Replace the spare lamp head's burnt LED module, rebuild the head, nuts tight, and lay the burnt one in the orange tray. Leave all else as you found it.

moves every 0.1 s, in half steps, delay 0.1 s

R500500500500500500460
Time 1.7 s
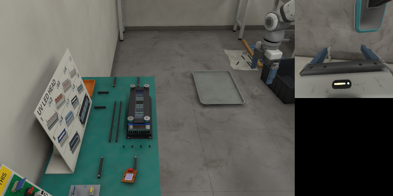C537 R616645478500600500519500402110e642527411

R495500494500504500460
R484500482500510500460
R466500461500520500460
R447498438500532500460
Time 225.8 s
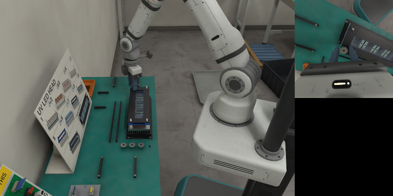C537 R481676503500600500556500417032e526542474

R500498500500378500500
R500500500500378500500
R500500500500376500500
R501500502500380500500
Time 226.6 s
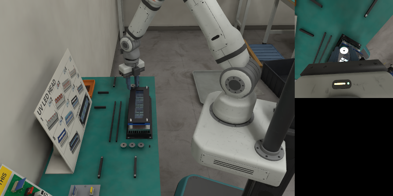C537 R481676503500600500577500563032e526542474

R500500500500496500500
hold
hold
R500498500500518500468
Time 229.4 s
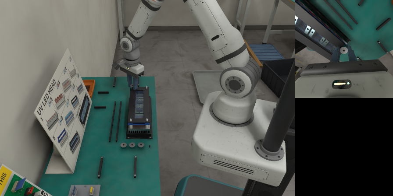C537 R481676503500600501434500575024e526542474

R500500500500586500500
R500500500500550500500
R500500500500518500500
hold
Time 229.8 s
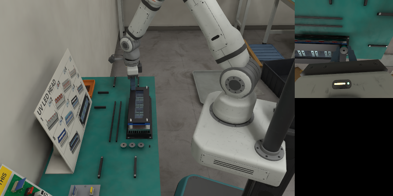C537 R481676503500600500489500599024e526542474

hold
R500500500500484500510
R500500500500462500508
R500500500500426500500
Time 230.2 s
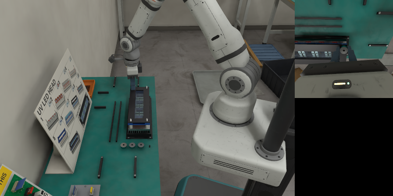C537 R481676503500600500487500599024e526542474

R500500500500394500500
R502500499500380500500
R502500499500378500500
R500500500499378498500
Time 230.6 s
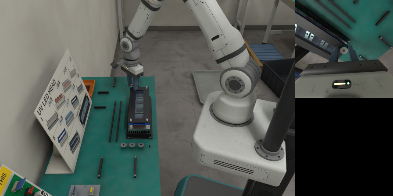C537 R481676503500600500435500576032e526542474

R500500500499378498500
R500500500498378501500
R500498500498376501500
R500498500500376500500
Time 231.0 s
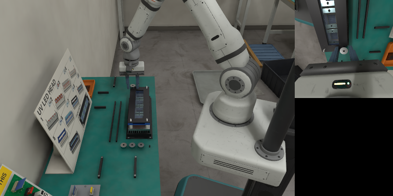C537 R481677503500600500400500497032e526542474

R500500500500378500500
R500500500500378500500
R500500500500378500500
R500500500500378500500
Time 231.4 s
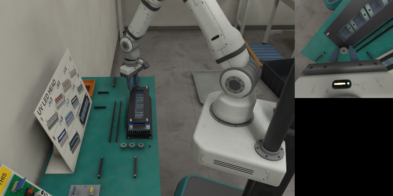C537 R481676503500600500440500420032e526542474

R500500500500378500500
R500498500500376500500
R500498500500376500500
R500500500500378500500
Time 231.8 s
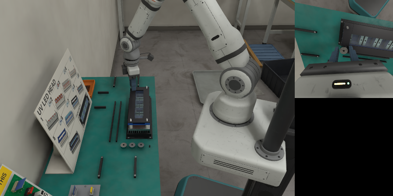C537 R481676503500600500536500407032e526542474

R500500500500378500500
R500500500500378500500
R500500500500378500500
R500500500500376500500
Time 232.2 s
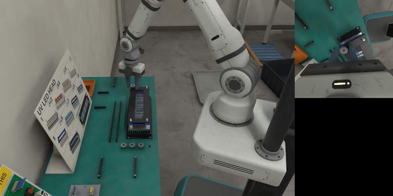C537 R481676503500600500591500459032e526542474

R500500500500380500500
R502498499500394500500
R502498499500414500500
R500500500500450500500
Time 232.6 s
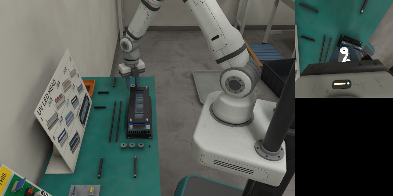C537 R481676503500600500586500552032e526542474

R501500502500482500500
hold
R500500500
R500500500500504500468
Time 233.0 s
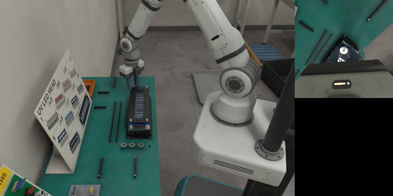C537 R482676503500600501572500570032e526542474

R500500500500516500500
R500500500500536500500
R500500500500572500500
R500500500500604500500
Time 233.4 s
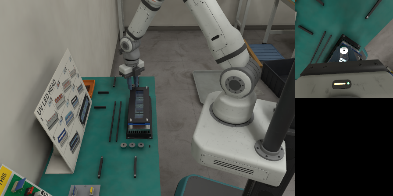C537 R481676503500600501580500560023e526542474

R500500500500620500500
R500500500500624500500
R500500500500624500500
R500500500500622500500
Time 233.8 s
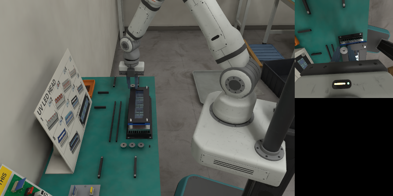C537 R481676503500600500598500482023e526542474

R500500500500622500500
R500500500500624500500
R500500500500624500500
R502500499500622500500
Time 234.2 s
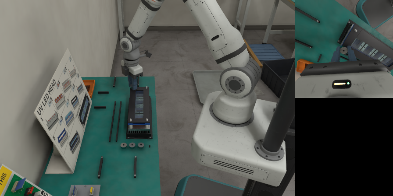C537 R481677503500600500547500412023e526542474

R502500499502622499500
R502500499502622499500
R502500499500622500500
R502500499500624500500
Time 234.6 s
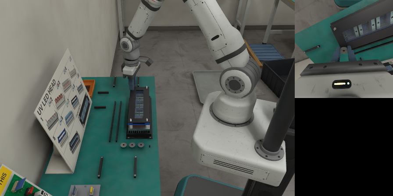C537 R481677503500600500461500408023e526542474

R502500499500624500500
R502500499500622500500
R502500499500622500500
R502500499500624500500
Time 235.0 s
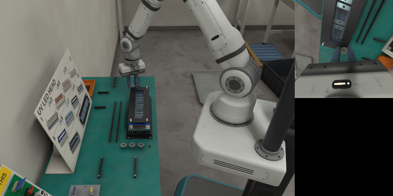C537 R481677503499600500404500473023e526542474

R502500499499624498500
R502500499499622498500
R500500497499622498500
R499500498499620498500
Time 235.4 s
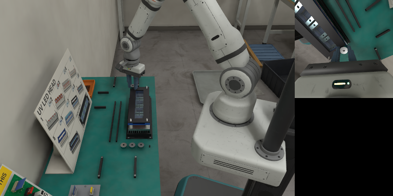C537 R481677503499600500419499559023e526542474

R499500498499606498500
R500500500499586498500
R500500500500550500500
R500500500500518500500
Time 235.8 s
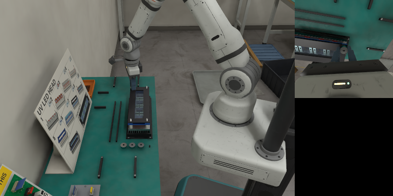C537 R481677503500600500482500598023e526542474

hold
hold
R500500500500484500510
R500500500500462500509
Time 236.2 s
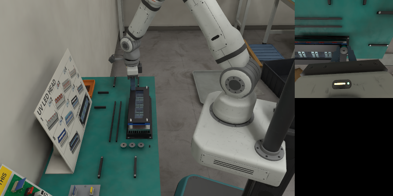C537 R481677503500600500490500600023e526542474

R500500500500426500500
R500500500500396500500
R500500500500380500500
R500498500500378500500
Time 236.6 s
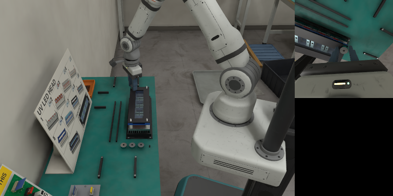C537 R481677503500600500453500588032e526542474

R500498500500378500500
R500500500500378500500
R502500499500376500500
R502500499499376498500
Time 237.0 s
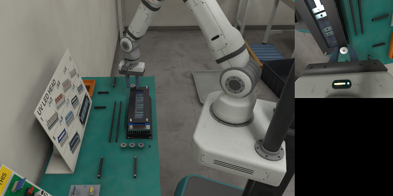C537 R481677503500600500400500508032e526542474

R500500500499378498500
R500500500500378500500
R500500500500378500500
R500498500500378500500
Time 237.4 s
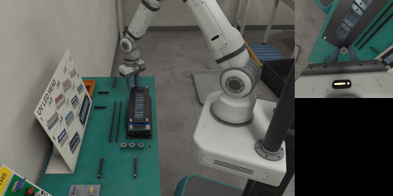C537 R481677503500600500431500427032e526542474

R500500500498378501500
R500500500498376501500
R500500500500376500500
R500498500500378500500
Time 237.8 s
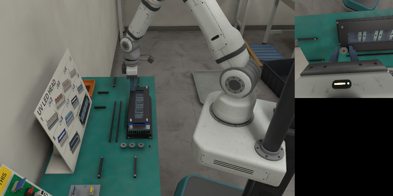C537 R481677503500600500514500401032e526542474

R500498500500378500500
R500500500500378500500
R500500500500378500500
R500500500500378500500
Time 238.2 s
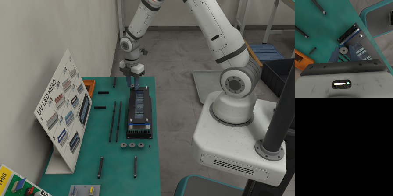C537 R481677503500600500586500449032e526542474

R500500500500376500500
R500500500498380501500
R500500500498394501500
R501498502500414500500
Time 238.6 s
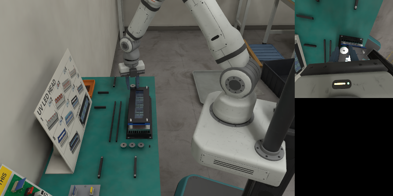C537 R481677503500600500594500535032e526542474

R502498499500450500500
R500500500500482500500
R500500500
hold
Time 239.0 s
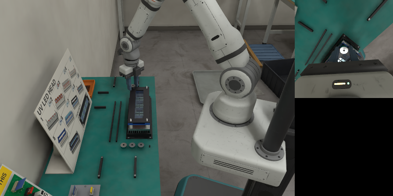C537 R481677503500600500572500570032e526542474

R500500500500504500468
R500500500500516500500
R500500500500536500500
R500498500500568500500
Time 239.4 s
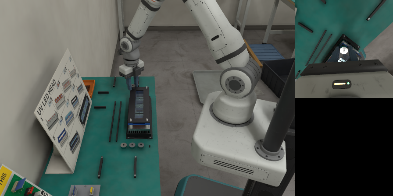C537 R481677503500600500575500566025e526542474

R500498500500596500500
R500498500500608500500
R500500500500610500500
R500498500502610499500
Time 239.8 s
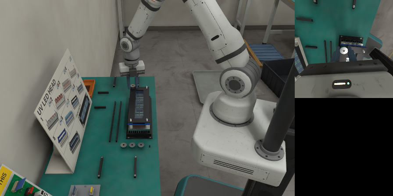C537 R481677503500600500600500510024e526542474

R500498500502610499500
R500498500502610499500
R500498500500610500500
R500498500500610500500
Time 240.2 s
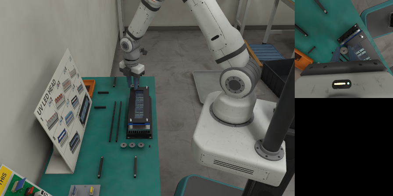C537 R481677503500600500576500435024e526542474

R500498500500612500500
R500498500500612500500
R500498500502610499500
R500498500502610499500
